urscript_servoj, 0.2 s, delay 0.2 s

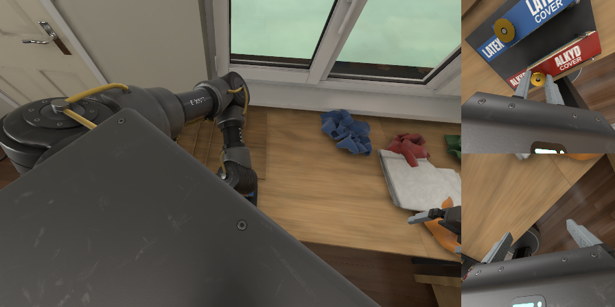R joints 91 45 -111 96 -70 -1 141, 517 -357 930, 0 0 -100, 0 -100 0, 110. L joints 65 11 -132 134 -74 -50 -155, 201 179 798, 0 0 -100, -19 -98 0, 29. Torso joints 815. Head 40 60. Camera 101 43 1493, 38 32 -87, 64 -77 0
servoj([1.5929, 0.7893, -1.9331, 1.6801, -1.2253, -0.0205, 2.4556]) # right
rq_move(0) # right
servoj([1.1352, 0.1848, -2.3002, 2.3461, -1.2894, -0.8649, -2.7076]) # left
rq_move(188) # left
set_torso([0.815])
set_head([0.6971, 1.0489])

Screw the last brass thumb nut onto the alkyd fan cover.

servoj([1.5927, 0.7902, -1.9331, 1.6801, -1.2248, -0.0206, 2.4548]) # right
servoj([1.1299, 0.1825, -2.2976, 2.3444, -1.2964, -0.8671, -2.8326]) # left
rq_move(211) # left
set_head([0.6946, 1.0480])
